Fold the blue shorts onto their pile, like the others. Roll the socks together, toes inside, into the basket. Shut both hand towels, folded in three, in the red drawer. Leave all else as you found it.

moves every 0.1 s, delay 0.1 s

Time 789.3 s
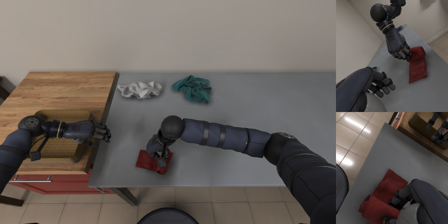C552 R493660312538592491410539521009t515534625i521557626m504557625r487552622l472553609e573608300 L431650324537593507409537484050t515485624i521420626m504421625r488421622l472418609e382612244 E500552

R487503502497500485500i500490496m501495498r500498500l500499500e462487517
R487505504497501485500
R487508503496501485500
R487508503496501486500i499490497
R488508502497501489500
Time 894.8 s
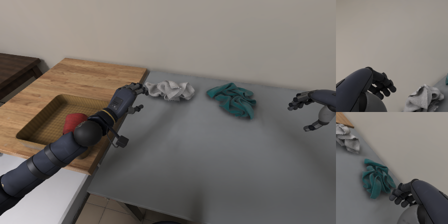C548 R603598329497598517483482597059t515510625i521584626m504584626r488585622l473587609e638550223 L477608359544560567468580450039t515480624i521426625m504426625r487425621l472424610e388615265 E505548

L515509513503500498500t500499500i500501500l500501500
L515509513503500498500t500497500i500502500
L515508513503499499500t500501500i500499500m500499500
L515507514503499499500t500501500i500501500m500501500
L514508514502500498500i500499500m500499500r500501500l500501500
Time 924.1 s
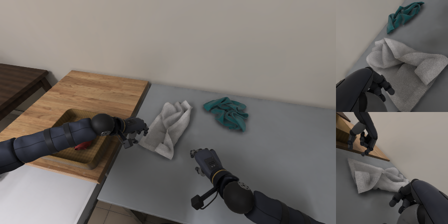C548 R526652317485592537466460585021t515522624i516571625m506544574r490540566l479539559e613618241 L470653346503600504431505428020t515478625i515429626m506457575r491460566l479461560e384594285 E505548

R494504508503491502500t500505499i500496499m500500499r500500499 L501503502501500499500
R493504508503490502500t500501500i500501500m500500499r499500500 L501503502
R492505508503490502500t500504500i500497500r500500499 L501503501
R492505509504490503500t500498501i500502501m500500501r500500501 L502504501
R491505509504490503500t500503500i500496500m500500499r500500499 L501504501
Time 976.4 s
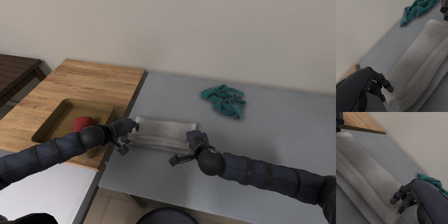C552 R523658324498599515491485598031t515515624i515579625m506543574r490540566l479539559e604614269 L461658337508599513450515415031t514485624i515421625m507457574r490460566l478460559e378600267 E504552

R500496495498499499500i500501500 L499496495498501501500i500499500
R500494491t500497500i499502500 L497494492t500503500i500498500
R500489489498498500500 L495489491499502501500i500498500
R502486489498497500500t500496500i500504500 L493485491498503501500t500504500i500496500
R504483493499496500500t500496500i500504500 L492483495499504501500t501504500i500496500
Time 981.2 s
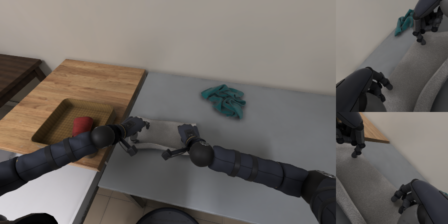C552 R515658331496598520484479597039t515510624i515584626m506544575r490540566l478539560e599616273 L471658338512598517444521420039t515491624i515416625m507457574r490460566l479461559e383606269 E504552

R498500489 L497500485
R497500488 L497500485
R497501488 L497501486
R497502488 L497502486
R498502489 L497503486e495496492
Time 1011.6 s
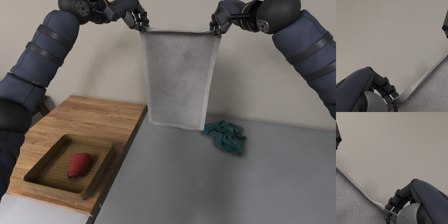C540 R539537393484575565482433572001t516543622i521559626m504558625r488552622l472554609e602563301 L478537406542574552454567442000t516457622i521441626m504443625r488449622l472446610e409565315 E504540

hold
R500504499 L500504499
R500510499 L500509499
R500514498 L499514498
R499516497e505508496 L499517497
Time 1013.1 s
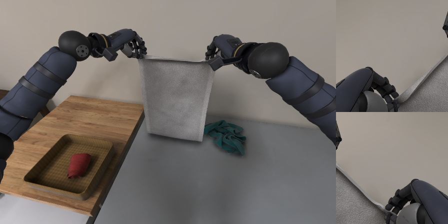C540 R536559379484575564482434573001t516543622i521559626m504558625r488552622l472554609e610576293 L475559393541575552453566441000t516457622i521441626m504443625r488449622l472447610e395579304 E504540

R497516485498500500500 L497516485498500501500
R497516485498500500500 L497515485498500501500
R496515484497500499500 L497515485498501501500
R497515484497500499500 L497516484498501502500
R497515485498500499500 L496515484498500502500
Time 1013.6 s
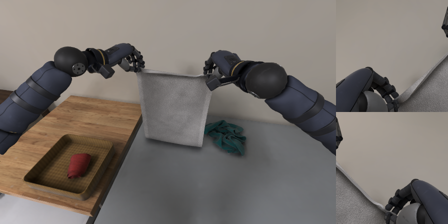C540 R534568371485578561482437576001t516543622i521559626m504558625r488552622l472554609e612581290 L473568384539578549452563439000t516457622i521441626m504443625r488449622l472446610e389583298 E504540

R497516485498500499500 L496515485
R496515485497500500500e505503495 L497515485498500501500
R497516485497500500500 L497516485498500502500
R497515485498500499500 L497516485498500502500
R496515485498500499500 L497515485498500501500
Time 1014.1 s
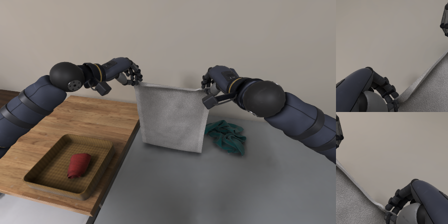C540 R532577362486581557481441578001t516542622i521559626m504558625r488552622l472554609e614583287 L471577375537580547450559437000t516457622i521441626m504443625r488449622l472447610e384585291 E504540

R497516485498500499500 L497515485498500501500
R497516485498500499500 L497516485498500502500
R497516485497500500500 L497516485
R497516485497500500500 L497516485498501501500
R497516485498500499500 L497516485498501501500
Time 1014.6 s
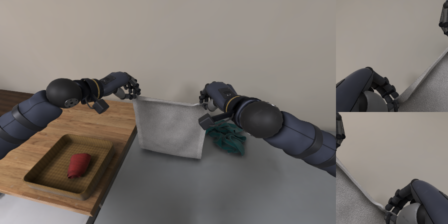C540 R530586354487583554481444581001t516542623i521559626m504558625r488552622l472554609e614588284 L470586367535583544449556435000t516457622i521441626m504443625r488449622l472446610e379587284 E504540

R497516485498500499500 L497516485498500502500
R496516485497500499500 L497516486497500502500
R497516486496500499500 L497516486497500502500
R497516486496500499500 L497516486497500502500
R497516486496500499500e501505497 L497516486497500503500
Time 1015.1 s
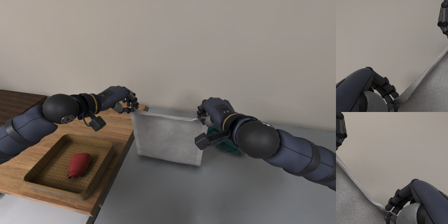C540 R528595346488586549480449584001t516542623i521559626m504558625r488552622l472554609e614592282 L468595359532586540447551433000t516457622i521441626m504443625r488449622l472447610e376587278 E504540

R497516486496500499500e500503498 L497516486496500503500
R497517486496500499500 L497516486496500503500
R497516486496500499500 L497517486496500503500
R497516486495500499500 L497517486497500503500
R497517486495500499500 L497517486497500503500
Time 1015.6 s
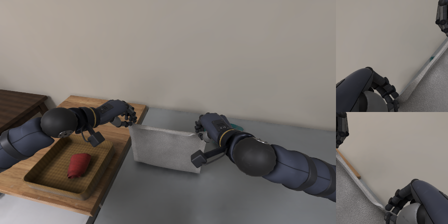C540 R527604338490590543479456587001t516542623i521559626m504558625r488552622l472554609e614595281 L466604351527590534444544429001t516458622i521441626m504443625r488449622l472446610e373587273 E504540

R496517487496500499500 L498517486496500503500
R497517487496500499500 L498517487496500503500
R497517487495500498500 L497517487497500503500
R497517487495500498500m501496498 L497517487497500503500
R497517487496500499500 L497517487496500502500
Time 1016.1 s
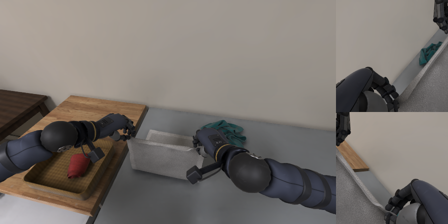C540 R525614330492593535478464591001t516542623i521559626m504558625r488552622l472554609e612600279 L464614343522593529442536427001t516458623i521441626m504443625r488449622l472447610e371587270 E504540

R497517487496500499500e499505497 L497517487496500503500
R497518487495500499500 L498517487496500503500
R498518488495500499500 L498518488496500503500
R498518488495500499500 L498518489496500503500
R497518489495500499500 L498518488496500503500
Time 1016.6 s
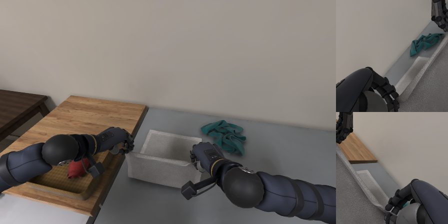C540 R523624323493596526477473594001t516542623i521559626m504558625r488552622l472554609e611604277 L463624336517596522441528424001t516458623i521441626m504443625r488449622l472446610e370588267 E504540

R497517489495500498500 L498518488496500503500
R497516489495500498500 L498517489496501503500
R498515491496500499500 L498514491497501503500
R499513493497500500500 L498511493498500502500
R499509494498500500500 L499509494498500502500
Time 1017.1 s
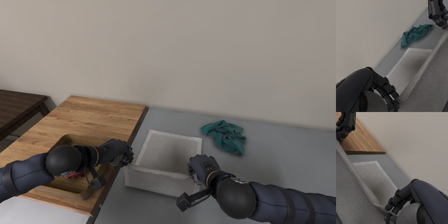C540 R522633317496598518477481595001t516542623i521559626m504558625r488552622l472554609e609608275 L462633330512598515439519423001t516458623i521441626m504443625r488449622l472446610e370589265 E504540

R500504497499500499500
R500501499 L500501499
hold
hold
hold
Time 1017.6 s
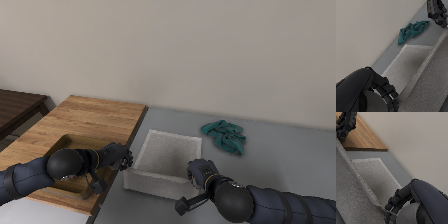C540 R522635316496599517477483596001t516542623i521559626m504558625r488552622l472554609e609608275 L461635329511599514438517423001t516458623i521441626m504443625r488449622l472446610e370589265 E504540

hold
hold
L499499501
hold
hold
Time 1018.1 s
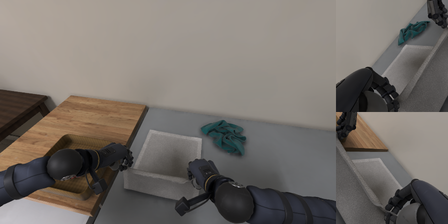C540 R522635316496598517477483596001t516542623i521559626m504558625r488552622l472554609e608608275 L461635329511598514438517423001t516458623i521441626m504443625r488449622l472446610e370589265 E504540

hold
E500504
E500521
E500541
E500550
E500538
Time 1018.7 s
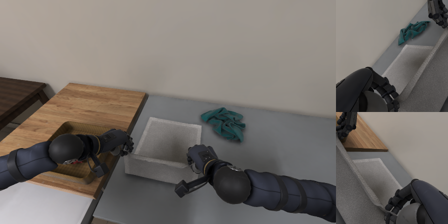C548 R522632316496598517477483596001t516542623i521559626m504558625r488552622l472554609e608606276 L461632330511598514438517423001t516458623i521441626m504443625r488449622l472446610e370586266 E504548

hold
hold
hold
hold
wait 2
R501502503499500500500 L501502502499500500500
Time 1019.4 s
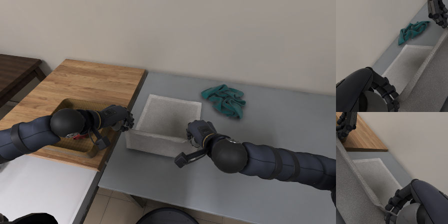C552 R522631317496598517477483596001t516542623i521559626m504558625r488552622l472554609e608605276 L461631330511598514438517423001t516458623i521441626m504443625r488449622l472446610e370585266 E504552

R502504506498500500500 L502504505499500501500
R503506508498500500500e503495502 L503506509499500501500
R504508510498500499500 L503508511498500502500e507506512
R504509512497500499500 L503509512497500502500
R503510513496500499500 L503510513497500502500
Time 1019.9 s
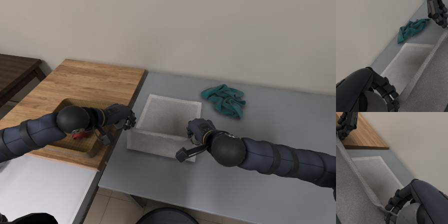C552 R523634321497599513477486596001t516542623i521559626m504558625r488552622l472554609e609603277 L462634334508599511438514423001t516458623i521441626m504443625r488449622l472446610e374588271 E504552

R504511513496500499500 L504511513497500502500
R503511513497500499500 L504511513497500503500
R504511513497500499500 L503511513498500503500
R503511513496500499500 L503511512498500502500
R503511513497500499500 L503511512497500502500
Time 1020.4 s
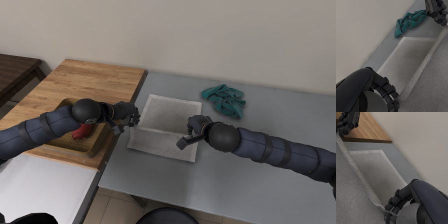C552 R525640328499600506476494597002t516542623i521558626m504558625r488552622l472554609e609602278 L464640341504600505438507422001t516458623i521441626m504443625r488449622l472446610e379594278 E504552

R502512512497500499500 L502512513497500502500
R503512512496500499500 L502512513497500502500
R503512512496500500500t501512495 L503512512497499503500
R503513512497501500500 L503513511498500503500
R503513511497501499500 L502513511498500502500
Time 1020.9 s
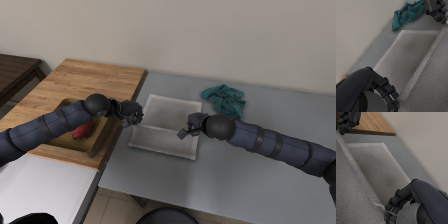C552 R526647335500600499476501597002t516541623i521558626m504558625r488552622l472554609e607602280 L466647348500600499438499422001t516458623i521441626m504443625r488449622l472446610e386597284 E504552

R502513509497500499500 L502513510498500502500
R501514509e497500503 L502513509
R502515508499500499500 L501514508499500501500
R503514508499500499500 L501515508499500501500
R502514507499500500500 L502514507499500501500
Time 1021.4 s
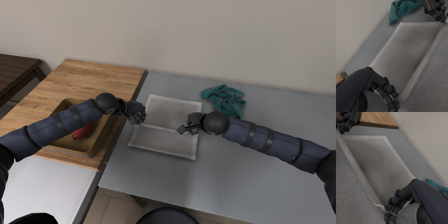C552 R527655340502600495477505597002t516541623i521558626m504557625r488552622l472554609e605603282 L467655353497600496438495422001t516458623i521441626m504443625r488449622l472446610e391601287 E504552

R501513505499500500500 L501512506
R501510504499500500500 L501510504
R501507503499500500500 L500508503
R501504501 L500504501499500501500
L500501500
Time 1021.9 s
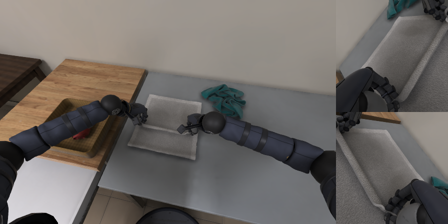C552 R528661342501600493477507597002t516541623i521558626m504557625r488552622l472554609e603605282 L468660356496600495438493422001t516458623i521441626m504443625r488449622l472446610e393603288 E504552

L500500500500500500500
hold
hold
Rt500508497i500492497m500498499r500502500l500502500 Lt501493497i500508497m500503498r500498500l500498500
Rt499499500i500498499m500501500r500506500l500506500 Lt500502500i500502499m500499500r500493500l500495500
Rt499492501i500502499m500503500r500508500 Lt499508501i500498499m500496500r500492500l500491500
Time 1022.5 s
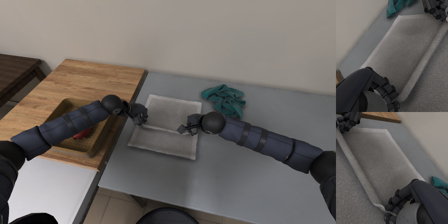C552 R528661342501600493477507597002t516541623i521558626m504558625r488553622l472555609e603605282 L468661356496600494438493422001t516459623i521441626m504443625r488448622l472445610e394603288 E504552

Rt499492501i500502500r500507500l500506500 Lt499509502i499498500m500496500r500492500
R500500500t499493501i500502500m500502500l500505500 Lt499508501
Rt499494500i500504500m500504500r500505500l500506500 Lt500506500i500496500m500496500r500495500l500495500
R500500500501500500500t500496500 L500499500501500499500t500503500
R500500500502500500500t500497500i500504500m500504500r500504500l500504500 L500499500502500499500t500503500i500496500m500496500r500496500l500496500
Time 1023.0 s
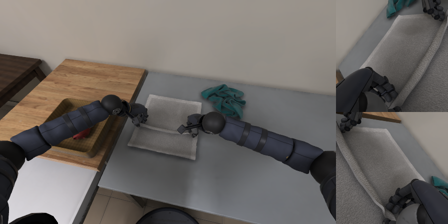C552 R528661342502600494477507597018t515530624i521563625m504563625r488564621l472565609e603605281 L467661356496600495438493422018t515470624i521437625m504437625r488436622l472434610e393603288 E504552

R500500499502500501500t500497500i500504500m500504500r500504500l500504500 L500500499502500499500t500503500i500496500m500496500r500496500l500496500
R499499499502500501500t500496500i500505500m500505500r500504500l500505500 L500500499502500498500t500504500i500496500m500496500r500496500l500496500
R500499499503500501500t500495500i500505500m500505500r500505500l500505500 L500500500502500498500t500505500i500495500m500495500r500495500l500495500
Rt500496500l500504500 Lt500504500
R500500500502500500500t500495500i500504500m500504500r500505500l500505500 L500500499502500499500t500505500i500495500m500495500r500495500l500495500
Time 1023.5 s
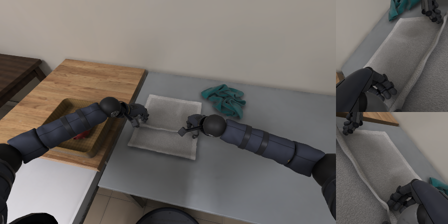C552 R528661342500600498477502597030t515524624i521570625m504570625r488570622l472572609e604605280 L468661356499600498438498422030t515475624i521430625m504430625r488430622l472428610e392603287 E504552

R500500500502500500500t500496500i500504500m500504500r500504500 L500500499502500498500t500504500
R500501499502500501500t500494500i500505500m500505500r500505500l501505500 L499500500502500498500t500506500i500495500m500495500r500495500l500495500
R500500499503500501500
Rt500494500i500505500m500505500r500505500l500505500 L500499500502500499500t501506500i500495500m500495500r500495500l500494500
R500500500502500500500 L500500499502500498500l501496500
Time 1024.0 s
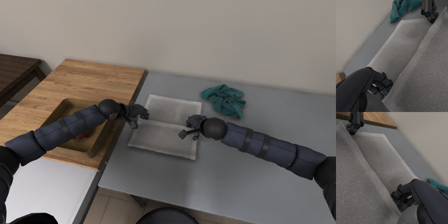C552 R528661342499600502477498597044t515517624i521576625m504576625r488577622l473579610e605606278 L467660356501600502437502422044t515483624i521424625m504424625r488423622l472421610e391603285 E504552

R500500500502500500500i500503500m500503500r500503500l500503500 L500500499502500498500i500497500m500497500r500497500
R500500500502500501500
R501499501 L500499502501499499500
R501498504501501500500 L501498504
R502496508501502500500 L502496507500498500500
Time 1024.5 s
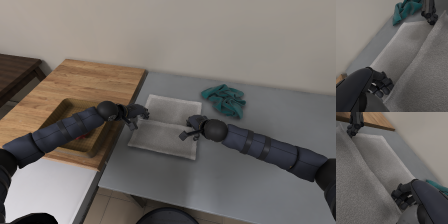C552 R528660343499600505477495597049t514515624i521579625m504579625r488580622l472582610e605607278 L468660357504600504438506422049t515485624i521421625m504421625r488421622l473419610e390604284 E504552

R502495510501502500500 L502495510501498500500
R502495510501502500500 L502495511501498500500
R502495509501502500500 L503495510501498499500
R502495508500502500500 L502495508500498499500
R501496506500502500500 L501497505500498500500
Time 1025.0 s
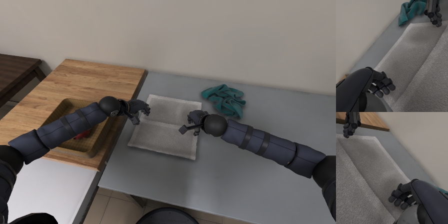C552 R529658348499600506481494598049t514515624i521579625m504579625r488580622l473582610e604606279 L469657362504600505442507419049t515485624i521421625m504421625r488421622l473419610e393604286 E504552

L500498503
hold
hold
hold
R502498504 L501498503
R503496508500501500500t501501500i500499500m500499500r500499500l500499500e501494505 L502496508500499500500i500501500m500501500r500501500
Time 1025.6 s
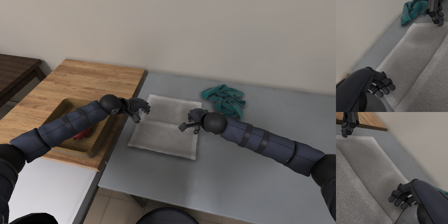C552 R529657349499600507482493598049t514515624i521579625m504579625r488580622l473582610e604606280 L469657363504600506442507419049t515485624i521421625m504421625r488421622l473419610e394604287 E504552

R505494512500502500500 L504494513500498500500
R506494514499503500500i499500500m500501500l500499500 L504494516499497500500t500499500m501500500l500501500
R506493517499503500500t500505500i500498500m500499500r500499500 L504493518499497501500t500494500i500502500m500501500
R506493518499503500500t500500501i500500501m500501500r500499500l500499500 L504494519499497501500t500498500r500501500
R506494519499504500500t500504500i500498500m500499500r500499500 L505494520500496500500t500496500i500502500l500501500
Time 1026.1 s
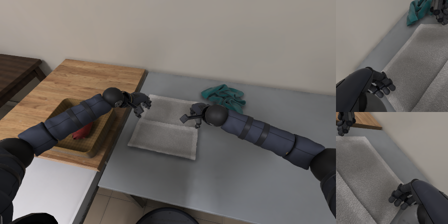C552 R532654357499600505486494599046t515518624i521577625m504579625r488578622l472581610e603603284 L471654371503600504446505416045t515482624i521423625m504422625r488421622l473419610e399603293 E504552

R506496519499504500500t499500500m500498500r500498500l500498500 L505496520500496500500t500501500m500502500r500502500
R506496519500503500500t500504499i500498499m500499500 L505497520500497501500t500497500i500502500m500501500l500502500
R506497519500503500500t500499500i500499500m500497500r500498500l500498500 L504497520499497501500t500501500i500499500m501500500r500502500e514495514
R505499519499504500500t500503500i500499500m499500500 L504498519499496501500t500496500i500502500m500501500e514495514
R505499519499504500500t500499500m500498500r500499500l500499500 L505499520499496501500t499500500i500501500m500502500l500501500e516496512
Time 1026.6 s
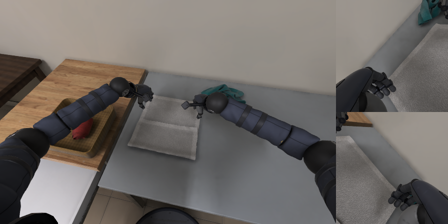C552 R536652367499600504493496600042t515519624i521576625m504576625r488576622l472578610e599601289 L473652382502600503452504413042t516481624i521424625m504423625r488424622l473421610e408602301 E504552

R505500521499503500500t500503500i500498500m500499500 L505501521499496500500t500497500i500502500m500501500r500501500l500501500
R505502522498503500500t500499500m500497500r500499500l500498500 L505502522499497501500t500501500m500502500r500502500
R505504523498504500500t500504500m500499500 L505504523499497501500t500497500i500502500m500501500l500502500
R505506523498504499500t500500501m500498500r500498500 L505505523498496501500t499500500i500501500m500502500
R505508521498503500500t500503500i500499500m500499500 L505507522498496501500t500497500i500502500m500501500
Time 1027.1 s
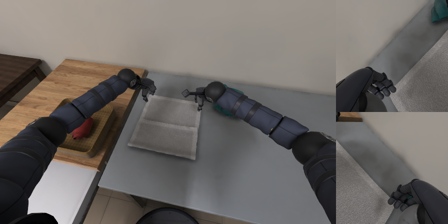C552 R538653378499600501499499600038t515521624i521574625m504574625r488575622l472576609e593600293 L476653393501600501457501410038t515479624i521427625m504426625r488426622l473423610e417600306 E504552

R504508520498503500500t500499500m500498500r500498500l500499500e485495511 L504508520499497501500t500501500i500501500m500502500r500501500l500501500
R503509516498504500500 L503509515499497501500t500497500i500501500m500501500
R502510512499503500500 L503511511499497501500t500501500
R501513508 L502513508
R502515505 L501515505i500499500
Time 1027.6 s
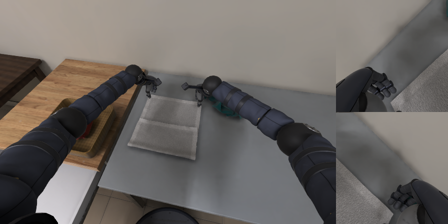C552 R540659388499600496506504600036t515521624i521573625m504572625r488573622l472575609e584598299 L478659403499600497463497407034t515477624i521428625m504428625r488427622l473424610e433597312 E504552

R501514502 L501513503500500500500
R501511501 L500511501
R500506500 L500506500
hold
hold
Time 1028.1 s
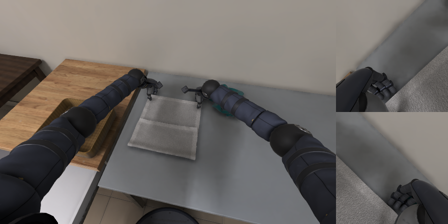C552 R541664390499600497506503600037t515521624i521573625m504572625r488573622l472575609e582600299 L478664404499600497463497407036t515478624i521427625m504428625r488427622l473424610e436598313 E504552

hold
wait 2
Rt500503500i500497500m500498500r500498500l500497500 Lt500498500i500503500m500503500r500503500l500502500
Rt501506499i500498500m500499500r500495500l500495500 Lt501496500i500502500m500501500r500505500l500506500
Rt501512497i500495499m500497499l500495500 Lt501489498i500505499m500502499r500505500
Rt502518496i500492499m500496499r500496500l500496500 L500501501501500500500t501483496i500508498m500504499r500504500l500505500
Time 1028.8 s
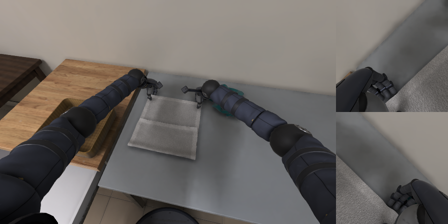C552 R541664390499600497506503600029t515526623i521570625m504570625r488569622l472571610e582600299 L478664404499600497463497407030t515475624i521430625m504429625r488431622l472429610e436598313 E504552

R500501501501500500500t501514497i500493499 Lt501485496
Rt501510498i500495499m500496500r500498500l500497500 Lt501490497i500506499m500504499r500503500l500502500
Rt500506499i500495499m500496500r500497500l501497500 Lt500495499i500504500m500503500r500503500l500503500
R500501499501500499500t500505499i500495499m500496500r500496500l501496500 L500500499501500499500t500497500i500503500m500503500r500503500
Rt500505499i500495499m500497500r500496500l500497500 Lt500497500i500503500m500503500r500503500l500503500
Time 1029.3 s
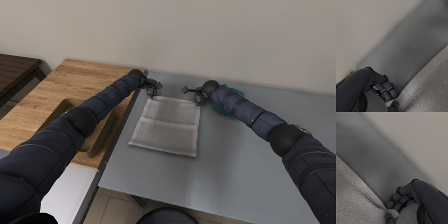C552 R541664390500600498506502600008t517540621i521563624m504564624r488564622l473566610e582600299 L478664404499600498463498407007t516459620i521439624m504435624r488436622l472434610e436598312 E504552

Rt500505499i500495499m500497500r500496500l500497500 L500500500t500497500i500503500m500503500r500503500l500503500
Rm500497500l500497500 Lt500496499i500504499m500503500r500503500l500503500
Rt500504499i500496500r500497500l500497500 L501500500501500500500t500496499i500504499m500503500r500503500l500503500
R501500500501500500500t500505498i500495499m500498499 Lt500496499i500504499m500503500r500503500l500503500
Rm500498499r500498500l500498500 Lm500503500
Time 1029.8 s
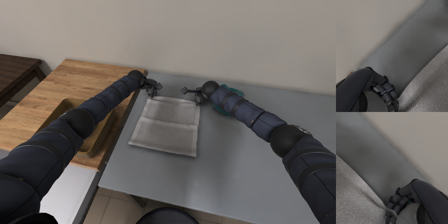C552 R541664389500600499506501600003t517542621i521559624m504560624r488559622l472561610e582601298 L478664404500600499463499407002t516457621i521441624m504439624r488441622l472438610e435599312 E504552

R500501500i499495499m500498500 Lt500495499i500505499l500502500
Rt500505499 Lm500503499r500502500
R500501500501500500500m500498500r500499500l500499500 L500500500501500500500t500494498i499506499l500502500
Rt500507498i500494498r500498500l500498500 Lm500503499r500502500
Rm500497499
Lt501493498i500506498m500503500r500501500l501501500
